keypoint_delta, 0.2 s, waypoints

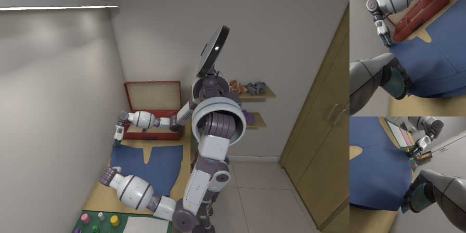R -532 927 985, -44 90 -7, 6 -5 -100, 0, tips 20 44 154, 30 62 155, 5 61 154. L -436 956 659, -18 98 -2, 18 2 -98, 0, tips 20 -39 152, 28 -58 153, 6 -57 153. Base. Camera 1056, -3 56 83, 100 6 0

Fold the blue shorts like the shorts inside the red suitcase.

R508490500495498501496498501t503515496i499490496m501495497 L508495501493498498493498498t504475492i501515493m500506496
